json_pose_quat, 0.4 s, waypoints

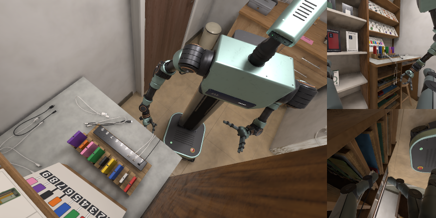R 237 -338 636, 52 41 -75, -84 37 -39, 61, tips 0 -16 146, 12 103 129, -12 21 146. L 164 169 940, 56 -80 20, -81 -58 -5, 126, tips 0 96 132, 12 -103 128, -12 -103 128. Base. Camera 589 -260 1848, -44 -3 -90, -31 94 12
{"right": {"position": [0.237, -0.338, 0.636], "rotation": [0.355, -0.561, 0.748, 0.008], "gripper": 0.061, "thumb": [0.000, -0.016, 0.146], "index": [0.012, 0.103, 0.129], "middle": [-0.012, 0.021, 0.146]}, "left": {"position": [0.164, 0.169, 0.940], "rotation": [0.342, 0.553, -0.306, 0.695], "gripper": 0.126, "thumb": [0.000, 0.096, 0.132], "index": [0.012, -0.103, 0.128], "middle": [-0.012, -0.103, 0.128]}, "base": [0.000, 0.000, 0.000]}

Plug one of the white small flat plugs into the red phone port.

{"right": {"position": [0.266, -0.340, 0.635], "rotation": [0.355, -0.563, 0.746, 0.004], "middle": [-0.012, 0.022, 0.146]}}
